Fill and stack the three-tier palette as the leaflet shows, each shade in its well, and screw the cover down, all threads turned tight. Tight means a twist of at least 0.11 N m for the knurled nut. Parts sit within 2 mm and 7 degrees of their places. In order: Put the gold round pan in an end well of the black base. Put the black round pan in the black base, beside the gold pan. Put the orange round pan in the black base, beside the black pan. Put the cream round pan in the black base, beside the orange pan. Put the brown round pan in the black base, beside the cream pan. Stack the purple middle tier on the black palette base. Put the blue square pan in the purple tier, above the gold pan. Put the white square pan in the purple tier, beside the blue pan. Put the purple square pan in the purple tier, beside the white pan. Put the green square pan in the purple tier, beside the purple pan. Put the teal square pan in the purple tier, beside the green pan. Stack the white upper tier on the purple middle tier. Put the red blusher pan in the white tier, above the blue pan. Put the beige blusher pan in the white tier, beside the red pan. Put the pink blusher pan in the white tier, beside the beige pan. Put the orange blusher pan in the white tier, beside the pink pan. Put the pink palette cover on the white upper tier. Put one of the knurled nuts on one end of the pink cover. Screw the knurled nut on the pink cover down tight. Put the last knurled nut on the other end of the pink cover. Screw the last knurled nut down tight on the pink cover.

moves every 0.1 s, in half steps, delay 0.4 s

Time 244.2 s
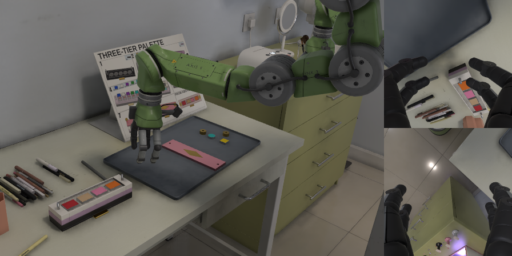C526 R608625605500600500400500499126t518426647i518574647m482574647r482426647e643578539 L476651511492600497525499403061t518538639i518462639m482462639r482539639e548582477

L554504550500538496500
L554502550500538496500
L554502550500538496500
L554502550500536496500
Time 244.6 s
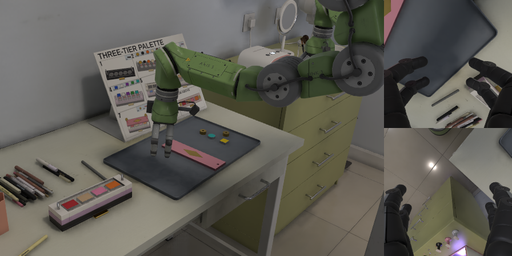C526 R608625605500600500400500499126t518426647i518574647m482574647r482426647e643578539 L488652523495600500494499400061t518538639i518462639m482462639r482539639e554583478

L553504552500536496500
L554504550500538496500
L552506549499538497500
L548510545501532498500
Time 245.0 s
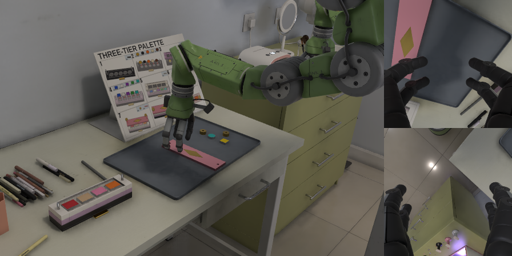C526 R608625605500600500400500499126t518426647i518574647m482574647r482426647e643578539 L500653534497600500467499406061t518538639i518462639m482462639r482539639e556583481

L541518539501524498500
L528526524501514498500
L516528514501506498500
L507520503
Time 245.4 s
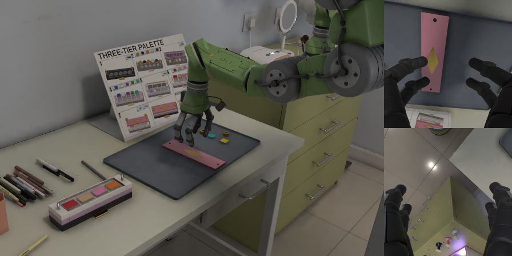C526 R608625605500600500400500499126t518426647i518574647m482574647r482426647e643578539 L510654545499600499444499417061t518538639i518462639m482462639r482539639e558584484

hold
hold
hold
L500514500
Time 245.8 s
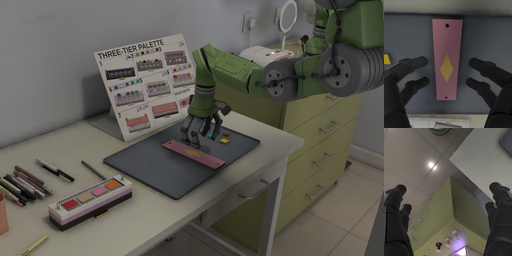C526 R608625605500600500400500499126t518426647i518574647m482574647r482426647e643578539 L514659548500600499438499421061t518538639i518462639m482462639r482539639e558585486

L500532500
L498544499
L498542499
L500538500502500501500
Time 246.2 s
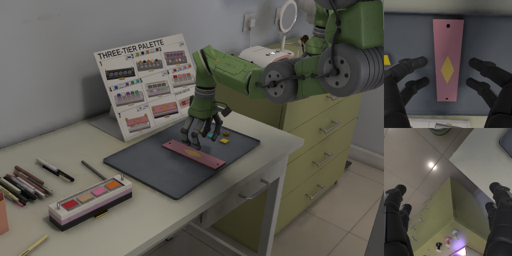C526 R608625605500600500400500499126t518426647i518574647m482574647r482426647e643578539 L514660549500600500438500421061t518538639i518462639m482462639r482539639e558585486

L501530498
L501522498
L501516498
hold
